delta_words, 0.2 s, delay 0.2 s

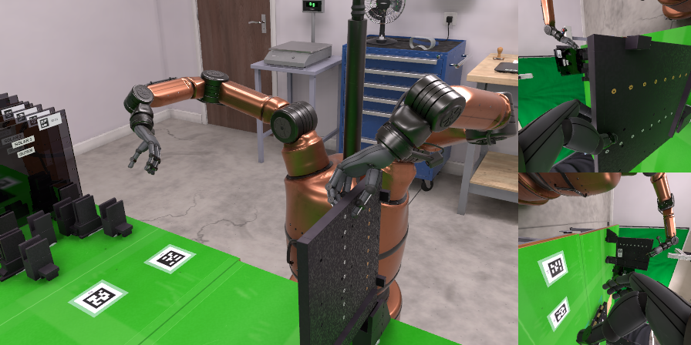R -346 534 1206, -37 75 -55, 82 -1 -57, 71, tips 13 -2 104, 18 81 105, 3 81 105, -11 81 102. L 136 397 689, -29 75 -59, 79 -16 -60, 1, tips 12 -32 104, 18 -46 105, 3 -45 106, -10 -54 101. Camera 768, -2 42 91, 100 4 0

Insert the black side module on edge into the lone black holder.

R right 0 open 1t500500500i500500500 L right 2 down 9 close 1t497469482i499519491m500505498r500506498
